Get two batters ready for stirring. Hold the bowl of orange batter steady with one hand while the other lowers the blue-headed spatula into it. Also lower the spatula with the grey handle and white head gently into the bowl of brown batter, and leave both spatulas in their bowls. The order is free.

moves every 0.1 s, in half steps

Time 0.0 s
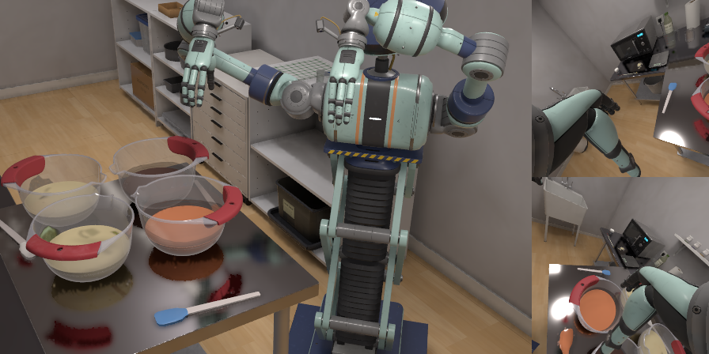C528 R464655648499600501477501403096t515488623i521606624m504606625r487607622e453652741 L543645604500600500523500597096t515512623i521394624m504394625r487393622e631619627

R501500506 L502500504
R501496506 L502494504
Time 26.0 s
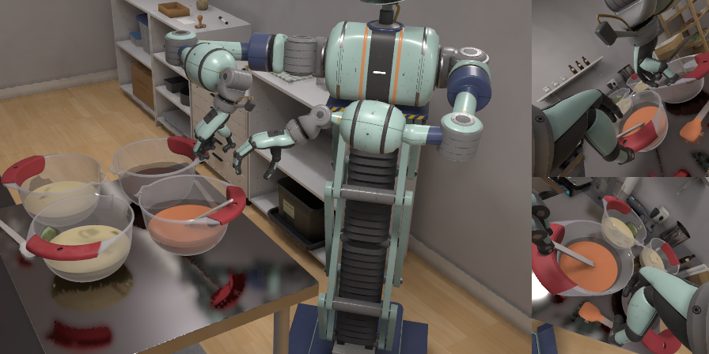C528 R472702654517596522409524467023t516520607i517573607m506543574r490541566e444647725 L497691619465594498594535507059t515490624i521416626m504416625r487416622e617657603

R516588548513520515500 L579448492
R510596543507514518500 L583456491
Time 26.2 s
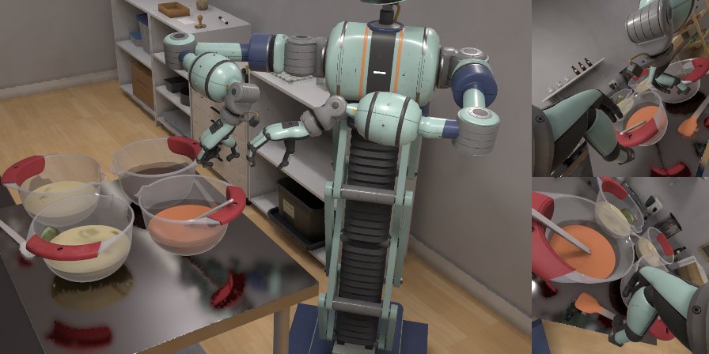C528 R474712659514595526405520475023t516520607i517573607m506543574r490541566e443649722 L506685618465594498593535507059t515490624i521416626m504416625r487416622e626652601

R503598532498506519500 L581464489
R500594523493502520500 L577472488
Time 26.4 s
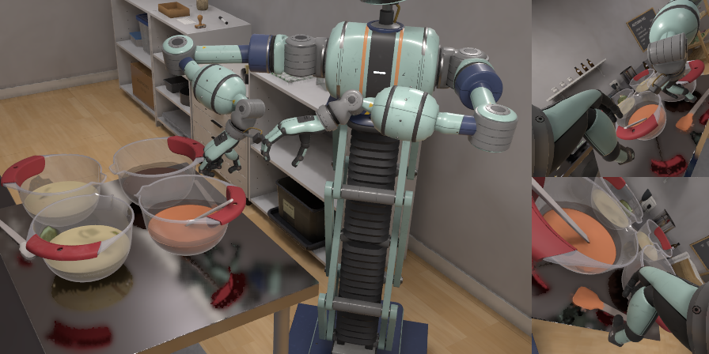C528 R474723662507596526403514478023t516520607i517573607m506543574r490541566e443651719 L515681616465594498593535507059t515490624i521416626m504416625r487416622e634650599

R498586516489498517500 L558480494
R495572509489496514500e501522450 L527492501
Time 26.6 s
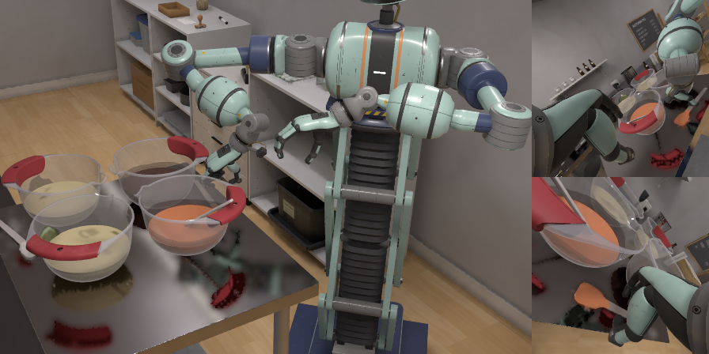C528 R474732664501597523403506477023t516520607i517573607m506543574r490541566e443654715 L522679615465594498593535507059t515490624i521416626m504416625r487416622e641649599

R495546504491496511500e501514453 L505498504
R496520502
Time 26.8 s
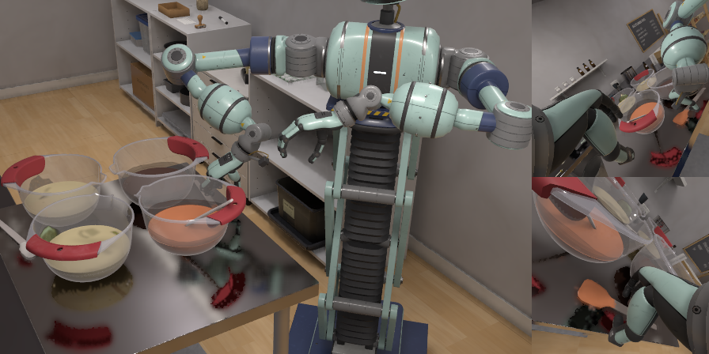C528 R473738664496598520403501475023t516520607i517573607m506543574r490541566e443655712 L522679614465594498594535507059t515490624i521416626m504416625r487416622e642648599

hold
hold
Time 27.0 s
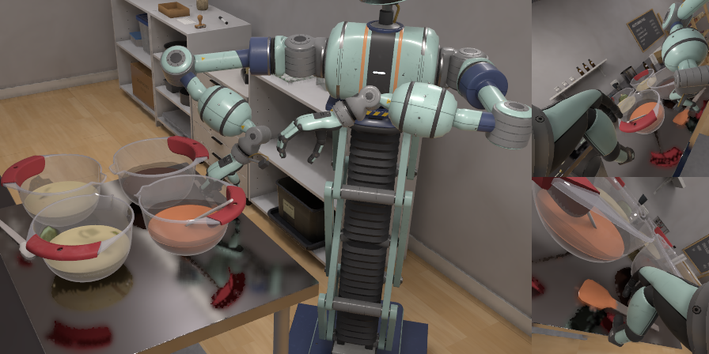C528 R473739664496598519403501475023t516520607i517573607m506543574r490541566e443655712 L522679614466594498594534507059t515490624i521416626m504416625r487416622e642648599

hold
hold
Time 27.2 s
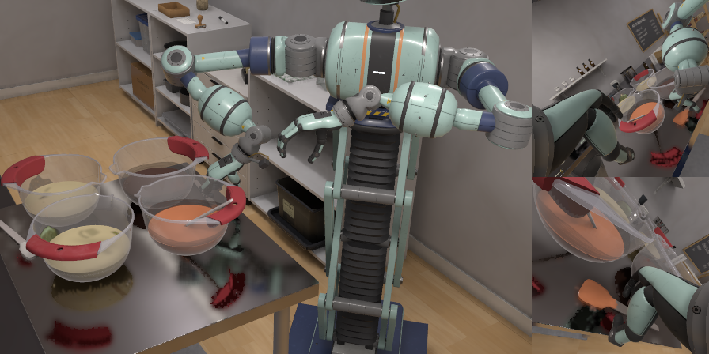C528 R473739664496598519403501475023t516520607i517573607m506543574r490541566e443655712 L522679614466594498594535507059t515490624i521416626m504416625r487416622e642648599

hold
L498502503
